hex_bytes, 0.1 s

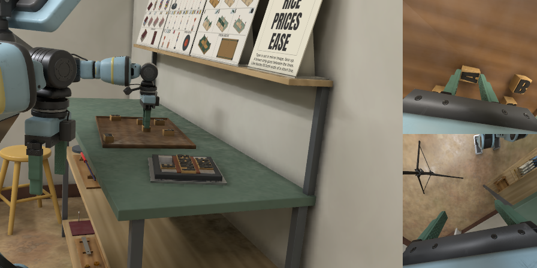R -267 292 828, 0 100 0, 5 0 100, 110. L -191 375 1791, 0 100 1, -25 -1 97, 41. Base. Camera 410, 2 22 98, 100 -8 0

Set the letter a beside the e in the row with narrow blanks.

8008008008008008000007F88057C1800800800B76800800800
